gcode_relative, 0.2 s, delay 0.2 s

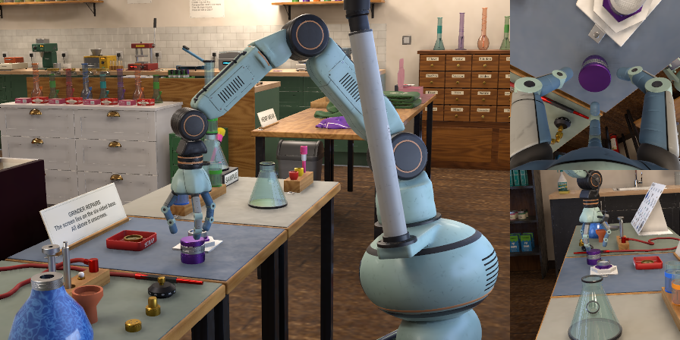R 332 367 79, 0 1 -100, -94 -33 0, 73, tips 0 -45 146, 39 22 146, -38 22 146. Base. Camera -682 1743 539, 51 -84 -18, -86 -52 -1

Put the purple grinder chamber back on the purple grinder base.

G91 G1 X-1.2 Y2.9 Z-3.5 A0.0 B0.0 C0.0 S53.4
M100 (thumb) 0.0 5.4 -0.5
M100 (index) -6.2 -3.6 -1.0
M100 (middle) 6.8 -4.2 -1.0
